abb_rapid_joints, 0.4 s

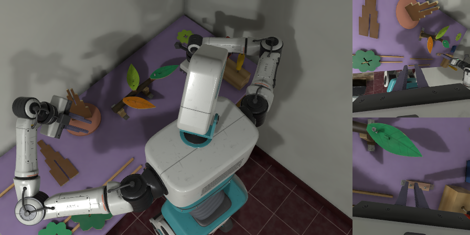R joints 82 60 -93 104 -96 81 -146, 448 -308 61, 1 0 -100, 18 -98 0, 20. L joints 76 63 -44 104 -60 107 -99, 384 241 312, -10 -50 -86, 52 -76 39, 24. Torso joints 383. Base. Camera -269 353 1422, 38 -31 -87, -60 -80 2
T_ROB_R: MoveAbsJ [82.4,60.4,-92.7,104.1,-96.1,81.5,-146.2], vmax, fine, tool0;
T_ROB_R: g_MoveTo 19.8;
T_ROB_L: MoveAbsJ [76.3,62.6,-44.0,103.6,-60.4,106.7,-98.9], vmax, fine, tool0;
T_ROB_L: g_MoveTo 23.8;
Set_torso [383.2];
Set_base [0.0,0.0,0.0];

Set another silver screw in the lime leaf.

T_ROB_R: MoveAbsJ [80.9,60.3,-92.0,103.8,-97.0,81.1,-146.2], vmax, fine, tool0;
T_ROB_L: MoveAbsJ [76.2,62.7,-44.1,103.6,-60.5,106.5,-99.0], vmax, fine, tool0;
Set_torso [384.4];
